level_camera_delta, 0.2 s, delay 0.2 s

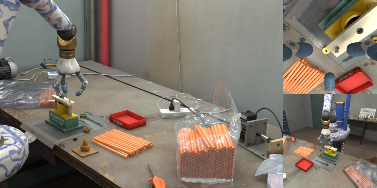R -269 568 1671, 0 100 -1, 53 1 85, 55, tips 0 -35 136, 30 17 137, -31 18 137. Base. Camera 718, 1 32 95, 100 -2 0

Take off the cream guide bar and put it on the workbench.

R476507556501535500499t500500500i500500500m500500500
